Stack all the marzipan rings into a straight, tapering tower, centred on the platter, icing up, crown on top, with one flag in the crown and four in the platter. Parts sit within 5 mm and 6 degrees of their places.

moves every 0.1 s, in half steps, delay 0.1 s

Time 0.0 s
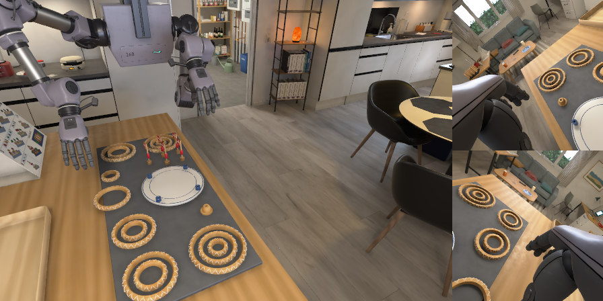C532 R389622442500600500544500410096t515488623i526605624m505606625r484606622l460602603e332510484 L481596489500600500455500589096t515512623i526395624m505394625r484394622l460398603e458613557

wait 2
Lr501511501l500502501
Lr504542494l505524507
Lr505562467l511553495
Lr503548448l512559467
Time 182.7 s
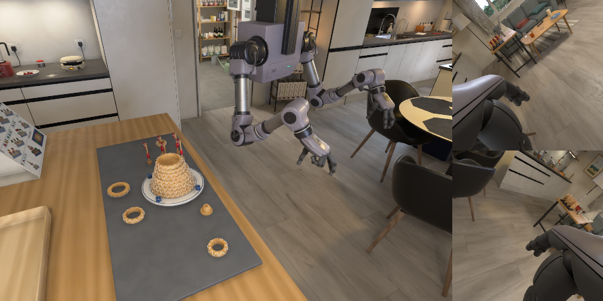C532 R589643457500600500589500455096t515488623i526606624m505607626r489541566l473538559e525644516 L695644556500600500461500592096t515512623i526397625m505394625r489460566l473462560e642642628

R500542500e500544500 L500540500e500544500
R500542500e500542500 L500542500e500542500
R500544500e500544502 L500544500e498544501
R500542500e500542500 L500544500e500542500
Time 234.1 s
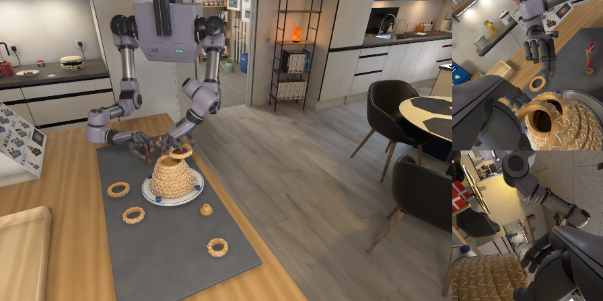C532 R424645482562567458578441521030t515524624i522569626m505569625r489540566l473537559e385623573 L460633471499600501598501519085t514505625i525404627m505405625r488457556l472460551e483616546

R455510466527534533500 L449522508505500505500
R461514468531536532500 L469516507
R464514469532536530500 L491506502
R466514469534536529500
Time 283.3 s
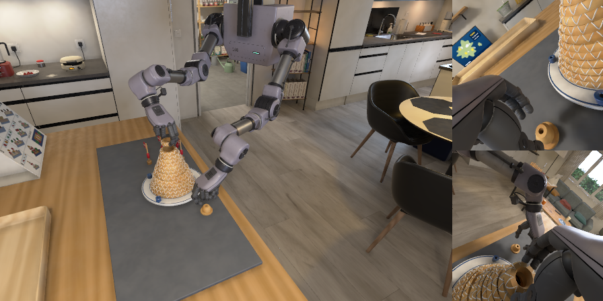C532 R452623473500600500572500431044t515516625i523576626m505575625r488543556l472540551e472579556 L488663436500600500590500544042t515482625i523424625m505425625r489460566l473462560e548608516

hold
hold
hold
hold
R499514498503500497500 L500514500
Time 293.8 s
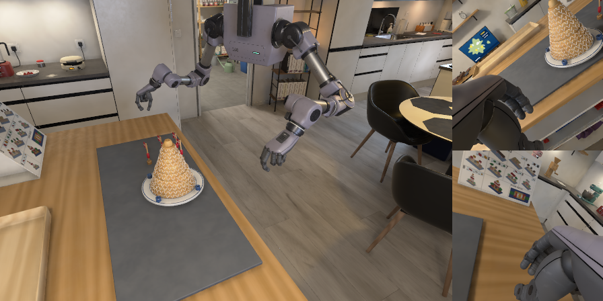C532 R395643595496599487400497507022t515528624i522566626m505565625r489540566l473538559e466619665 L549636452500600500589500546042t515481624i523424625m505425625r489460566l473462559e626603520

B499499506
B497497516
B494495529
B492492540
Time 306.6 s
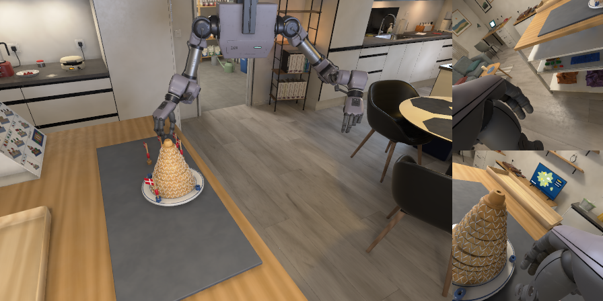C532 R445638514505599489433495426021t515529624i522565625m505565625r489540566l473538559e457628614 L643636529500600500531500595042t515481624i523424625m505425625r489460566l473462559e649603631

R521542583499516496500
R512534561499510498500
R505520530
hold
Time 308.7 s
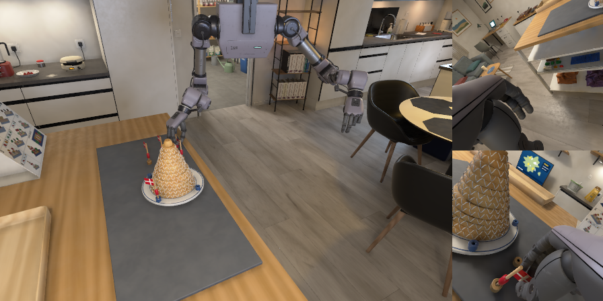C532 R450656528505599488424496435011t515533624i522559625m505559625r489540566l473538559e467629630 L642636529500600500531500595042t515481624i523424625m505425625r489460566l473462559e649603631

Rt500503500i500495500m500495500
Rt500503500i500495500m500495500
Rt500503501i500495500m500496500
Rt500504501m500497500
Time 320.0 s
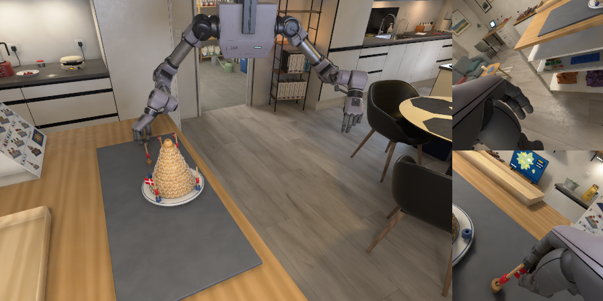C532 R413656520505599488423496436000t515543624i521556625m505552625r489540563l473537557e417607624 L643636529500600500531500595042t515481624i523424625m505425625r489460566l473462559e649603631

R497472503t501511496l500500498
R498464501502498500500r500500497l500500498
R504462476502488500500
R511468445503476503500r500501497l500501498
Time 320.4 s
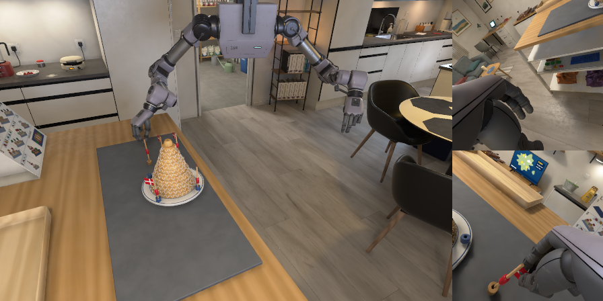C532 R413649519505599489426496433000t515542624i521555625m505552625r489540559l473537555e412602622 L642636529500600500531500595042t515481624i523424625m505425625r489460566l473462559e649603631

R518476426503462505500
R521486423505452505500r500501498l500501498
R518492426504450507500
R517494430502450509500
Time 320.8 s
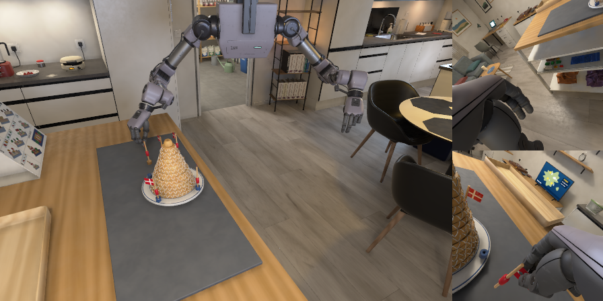C532 R416645504504600494450496414000t515542624i521555625m505552625r488542557l473539552e418608610 L642636529500600500531500595042t515481624i523424625m505425625r489460566l473462559e648603631

R517494430502448509500r500501499l500501499
R515496430502450509500
R517494432501456506500
R517496438499464504500
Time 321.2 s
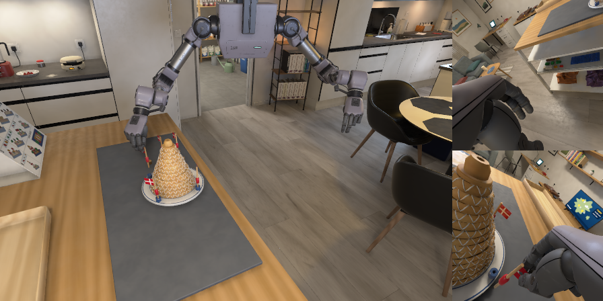C532 R420644489501600496483496401000t515542624i521555625m505552625r488543556l472540551e424610596 L643636528500600500531500595042t515481624i523424625m505425625r489460566l473462559e648603631

R510498459499478504500
hold
hold
hold
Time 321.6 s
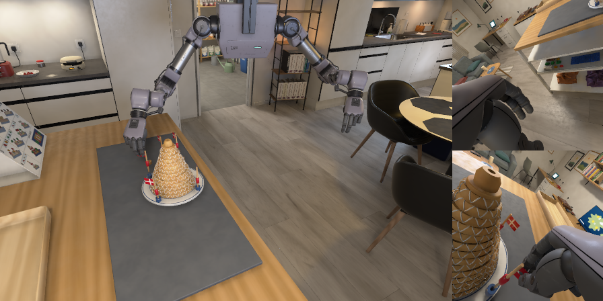C532 R421644484499600496493496400000t515542624i521555625m505552625r488543556l472540551e427611590 L642636529500600500531500595042t515481624i523424625m505425625r489460566l473462559e649603631

R500500500
hold
R500502500
R500506500498500500500
R501510502496500501500
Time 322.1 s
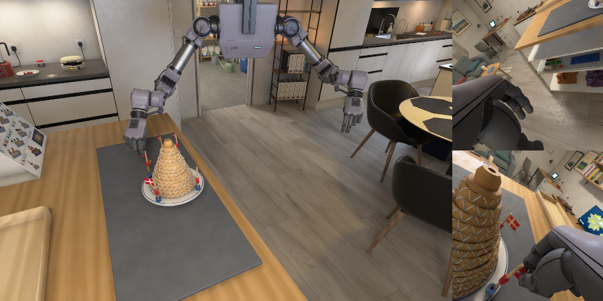C532 R421645483499600495493495400000t515542624i521555625m505552625r488543556l472540551e427611590 L643636528500600500531500595042t515481624i523424625m505425625r489460566l473462559e649603631

R501512502
R502512500
R500512500
R498510500
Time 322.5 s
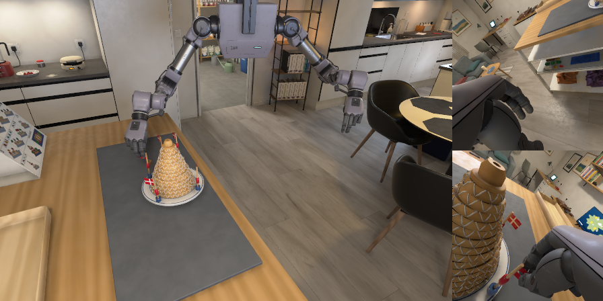C532 R421647484499600494493494400000t515542624i521555625m505552625r488543556l472540551e428612592 L643636528500600500531500595042t515481624i523424625m505425625r489460566l473462559e649603631

R498510500
R500510500
R502512500
R500514500
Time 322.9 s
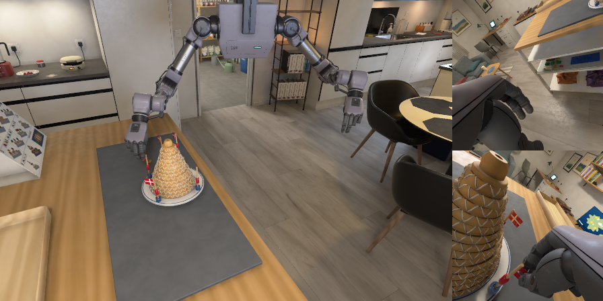C532 R421649484499600494493493400000t515542624i521555625m505552625r488543556l472540551e429613592 L642636529500600500531500595042t515481624i523424625m505425625r489460566l473462559e649603631

R500512500
R500510500t501510496i500494497l500501499
R500508500
hold
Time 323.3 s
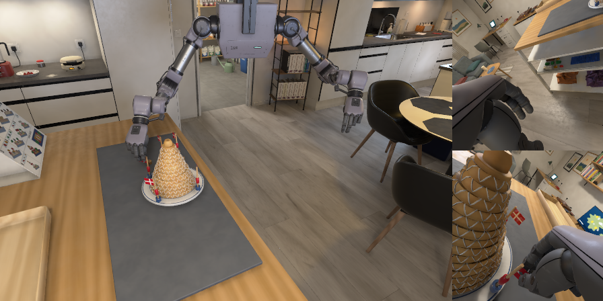C532 R421652484499600494493494400000t515542624i521555624m505552625r488543556l472540551e430613592 L643636529500600500531500595042t515481624i523424625m505425625r489460566l473462559e649603631

hold
Rt501509497i500496499m500495498
Rt500504499i500498499m500498499
Rt500499500i500500499m500501500
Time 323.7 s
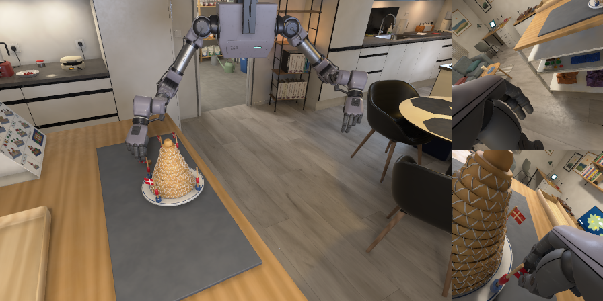C532 R421652484499600494493493400000t515542624i521555625m505552625r488543556l472540551e430613592 L642636529500600500531500595042t515481624i523424625m505425625r489460566l473462559e649603631

Ri500501500
Rm500501500
Rt500499500i500501500m500501500
Rt500498500i500502500m500502500
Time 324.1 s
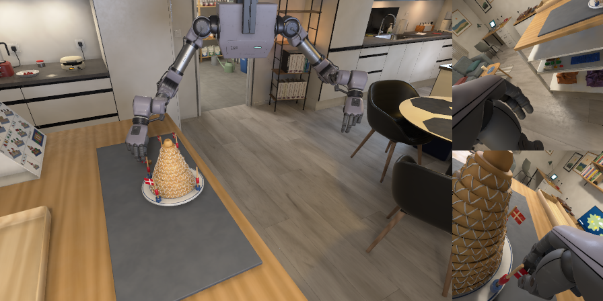C532 R421652484499600494493494400000t515540624i521557624m505554625r488543556l472540551e430613592 L642636529500600500531500595042t515481624i523424625m505425625r489460566l473462559e649603631

Rt500493500i501506500m500507500r500499502l500499502
Rt500490500i501510501m500510500r500499505l501498505
Rt500491500i501509501m500509500r500497506l501497505
Ri500505501r500498506l500499505
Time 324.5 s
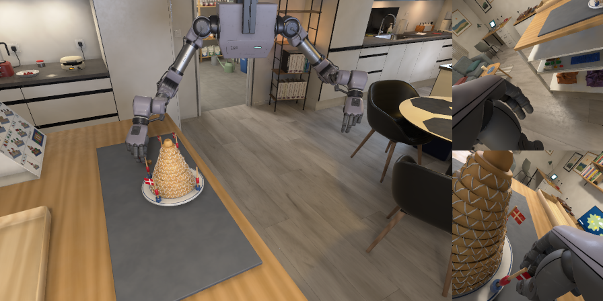C532 R421652484499600494493494400018t515531624i522566625m505563625r489541560l473538555e430613592 L642636529500600500531500595042t515481624i523424625m505425625r489460566l473462559e649603631

Ri500501500r500499505l500500504
Ri500498500l500500503
R500492500
R500482500r500500501
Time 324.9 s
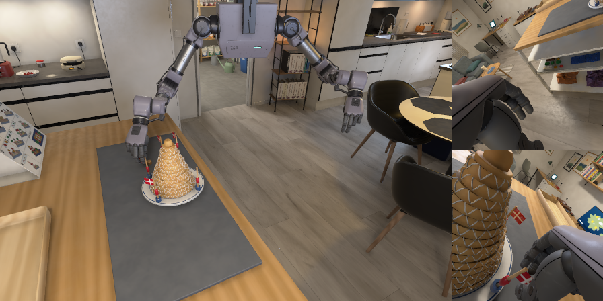C532 R421651484499600494493494400021t515529624i522566625m505565625r489540565l473538559e430613592 L643636529500600500531500595042t515481624i523424625m505425625r489460566l473462559e649603631

R500466500
R501456502
R502462533500510498500
R503476573501522496500
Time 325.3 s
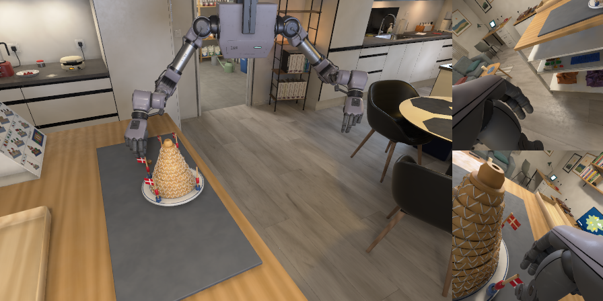C532 R421643486499600493490493401021t515529624i522565625m505565625r489540566l473538559e426611594 L643636528500600500531500595042t515481624i523424625m505425625r489460566l473462559e649603631

R507494605502536492500
R509502613500548492500
R509506613498554489500
R507510613498556489500
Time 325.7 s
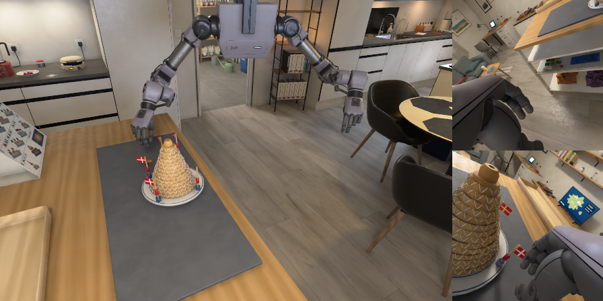C532 R423643509503600493459494409021t515529624i522565625m505565625r489540566l473538559e415606615 L643636529500600500531500595042t515481624i523424625m505425625r489460566l473462559e649603631

R506510611498554491500
R508512611498552491500
R507512605498544493500
R504510583497532495500
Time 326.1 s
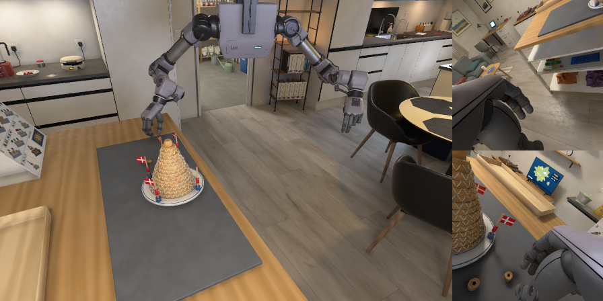C532 R425645531505599489430496429021t515529624i522565625m505565625r489540566l473538559e411600632 L643636529500600500531500595042t515481624i523424625m505425625r489460566l473462559e649603631

R502506550499518498500
hold
hold
R500500500
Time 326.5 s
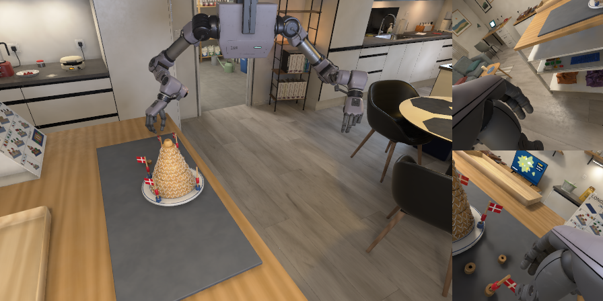C532 R425646537505599487424496435021t515529624i522565625m505565625r489540566l473538559e411597637 L643636528500600500531500595042t515481624i523424625m505425625r489460566l473462559e649603631

R500502500
R500518498500502500500
R499538494
R503550495500502498500
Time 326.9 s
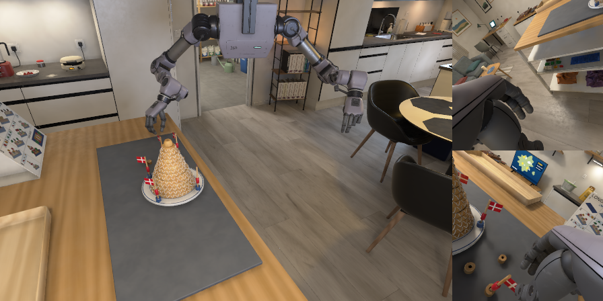C532 R425650537505599488424496436021t515529624i522565625m505565625r489540566l473538559e416603638 L642636529500600500531500595042t515481624i523424625m505425625r489460566l473462559e648603631

R502548492
R501532494
R500514498
hold
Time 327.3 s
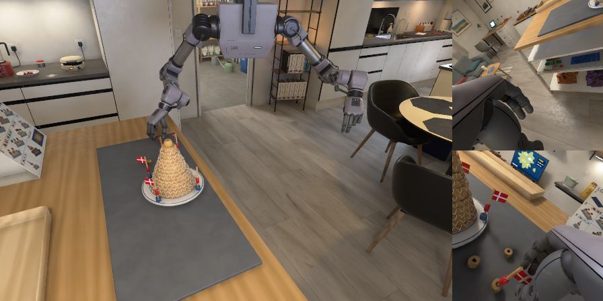C532 R426656536506599488423497436021t515529624i522565625m505565625r489540566l473538559e424609638 L643636529500600500531500595042t515481624i523424625m505425625r489460566l473462559e649603631

hold
Rt500501500i500499500m500499500
Rt500504500i500495500m500495500
Rt500504500
Rt500504500i499494500m500495500
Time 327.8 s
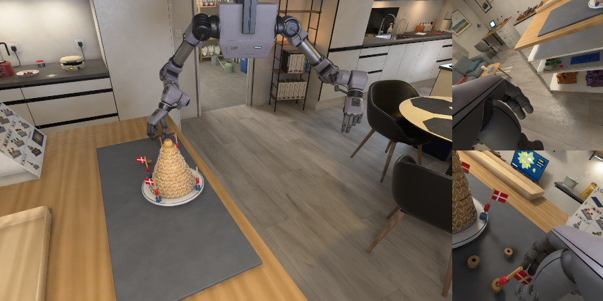C532 R426656536506599488423497436016t515531624i522562626m505562625r489540566l473538559e424609639 L642636529500600500531500595042t515481624i523424625m505425625r489460566l473462559e649603631

Rt500504500i499494500m500495500
Rt500504500i499494500m500495500
Rt500504500i499494500m500495500
Rt500504500i499494500m500495500
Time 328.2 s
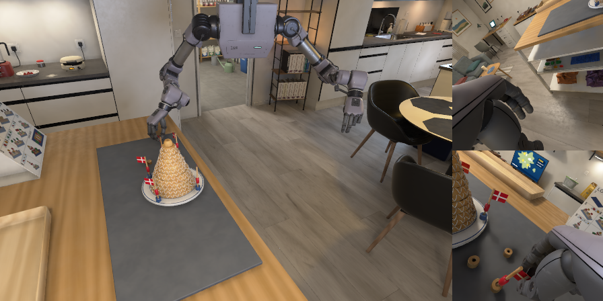C532 R426656536506599488423497436005t515536624i521555626m505556625r489540566l473538559e424609639 L643636529500600500531500595042t515481624i523424625m505425625r489460566l473462559e649603631

Rt500504500m500495500
Rt500504500
Rt501502499i500496499m500499499
Rt501507497i500494498m500498498r500501499l500500499
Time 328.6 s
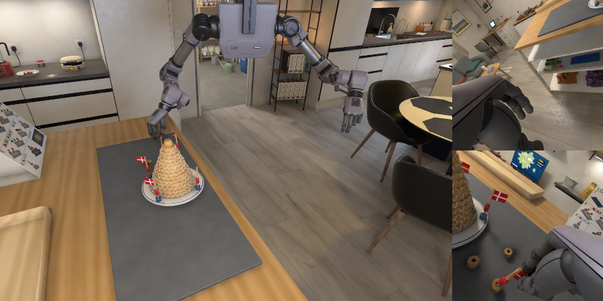C532 R426656536506599488423497436000t515538625i521552626m505551626r489540566l473538559e423609639 L642636529500600500531500595042t515481624i523424625m505425625r489460566l473462559e649603631

Rt501511496i499492497m500496497r500500497l500500497
Rr500500497
R500492502t501511496m500496498r500500497l500500498
R499482504r500500497l500500498
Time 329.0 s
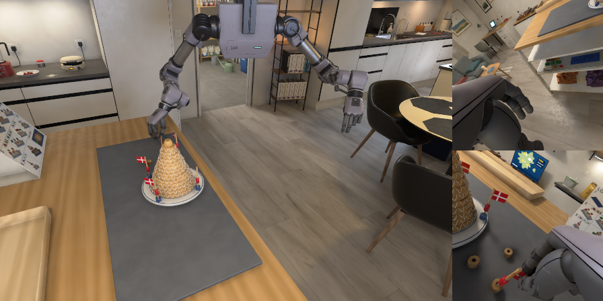C532 R426656536506599488423497436000t515539624i521551626m505551625r489540563l473538556e423609639 L643636529500600500531500595042t515481624i523424625m505425625r489460566l473462559e649603631

R499470504r500500497l500500498
R500462502r500500497l500500498
R516464483501504502500
R539470460503508503500r500501497l500501498
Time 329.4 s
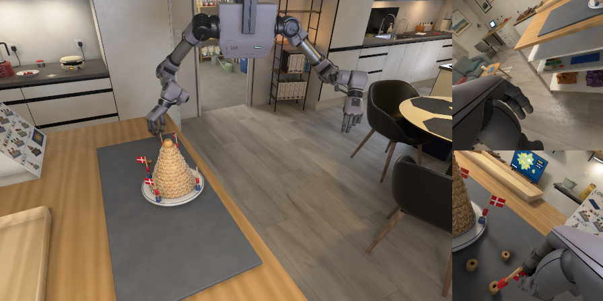C532 R425650536505599488423496436000t514539624i521550626m505551625r489540559l473538554e420607636 L642636529500600500531500595042t515481624i523424625m505425625r489460566l473462559e649603631

R567480438503512503500
R576486426505514503500
R581492421507518506500r500501499l500501499
R582494419509518506500
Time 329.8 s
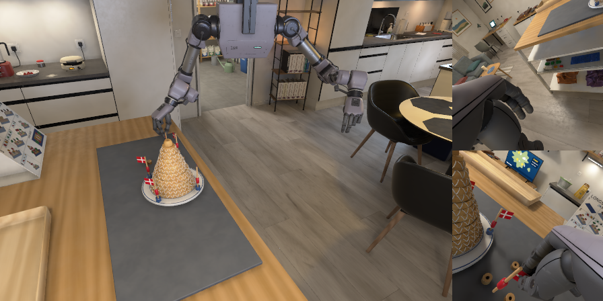C532 R438646524502599490418496443000t514539624i521550626m505551625r488541557l473539552e457628616 L643636529500600500531500595042t515481624i523424625m505425625r489460566l473462559e648603631

R579494422509518506500
R573494427507516506500r500501500l500501499
R562496441505512503500
R548498454501508502500
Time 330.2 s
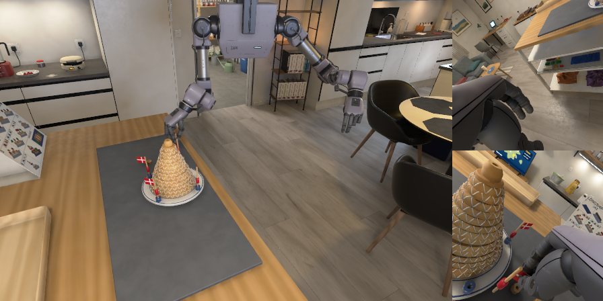C532 R454644508497600496412496454000t514539624i521550626m505551625r488542556l472540551e483627596 L643636528500600500531500595042t515481624i523424625m505425625r489460566l473462559e648603631

R527500472
R511500488500502500500
hold
hold
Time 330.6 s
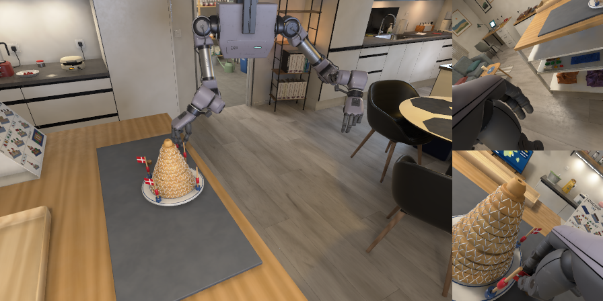C532 R459644503496600497410495456000t514539624i521550626m505551625r488543556l472540551e487626592 L642636529500600500531500595042t515481624i523424625m505425625r489460566l473462559e649603631

hold
hold
R498502501
hold
hold
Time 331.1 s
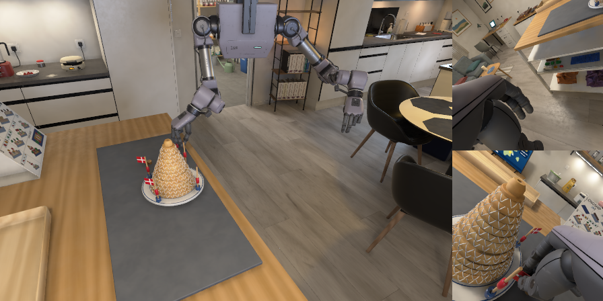C532 R459644503497600497410496456000t514539624i521550626m505551625r488543556l472540551e486626592 L643636529500600500531500595042t515481624i523424625m505425625r489460566l473462559e649603631

hold
R500502500500500502500
R498506500497500503500
R500510500497500503500
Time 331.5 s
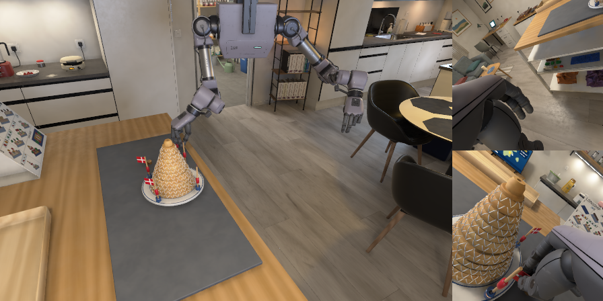C532 R459645503495600496410494456000t514539624i521550626m505551625r488543556l472540551e487626593 L643636529500600500531500595042t515481624i523424625m505425625r489460566l473462559e649603631

R500512500
R500512500500500502500
R498512501
R500512502
